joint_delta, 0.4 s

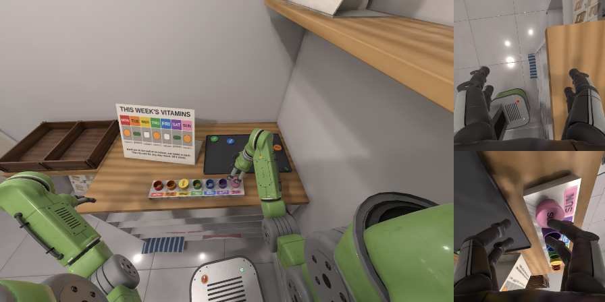R joints 2 -10 50 82 139 152 -30, 492 -124 70, 12 34 -93, -91 41 3, 58, tips 19 -37 146, 18 37 143, -18 36 147, -18 -37 146. L joints 40 -24 80 66 118 139 -114, 379 504 113, 8 27 -96, 96 -29 0, 126, tips 18 74 147, 18 -74 147, -18 -74 147, -18 74 147. Torso joints 712. Base. Camera 102 -12 696, 64 -13 -76, -19 -98 0

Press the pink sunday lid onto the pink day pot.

R512506521507479510523501t500499500i500501509m500500500r500500500 L501500504498498503497500 T499 B500500500
